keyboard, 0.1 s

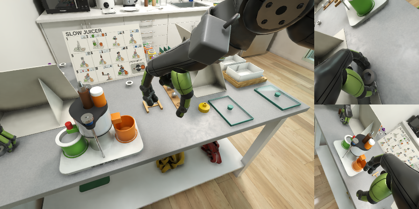R 18 210 237, 0 100 0, -82 0 58, 51, tips 15 14 124, 24 79 125, 7 80 125, -10 40 66, -22 39 60. L -579 499 312, -9 99 -8, -90 -12 -42, 51, tips 15 -14 125, 24 -80 125, 6 -80 125, -10 -40 66, -21 -40 59. Base. Head 0 41. Camera 1337, 0 66 75, 100 0 0

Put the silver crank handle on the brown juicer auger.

R> x1 L> x6 thumb 0 -5 0 index 0 5 0 middle 0 4 0
